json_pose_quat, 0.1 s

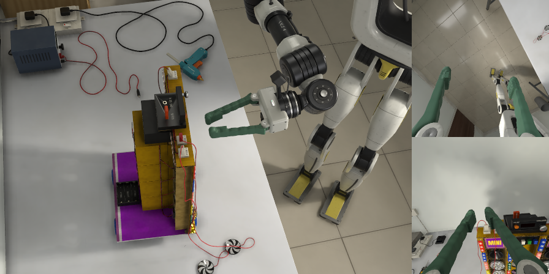R 786 -258 615, 72 -68 -15, -69 -73 0, 20. L 565 478 784, 3 0 -100, 0 -100 0, 124. Camera 1373 29 1580, -48 -25 -84, -53 85 5
{"right": {"position": [0.786, -0.258, 0.615], "rotation": [0.242, 0.703, -0.280, 0.607], "gripper": 0.020}, "left": {"position": [0.565, 0.478, 0.784], "rotation": [0.001, -1.000, -0.002, -0.017], "gripper": 0.124}}

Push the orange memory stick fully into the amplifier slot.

{"right": {"position": [0.787, -0.260, 0.618], "rotation": [0.240, 0.703, -0.281, 0.608]}, "left": {"position": [0.567, 0.477, 0.788], "rotation": [0.001, -1.000, -0.002, -0.022]}}
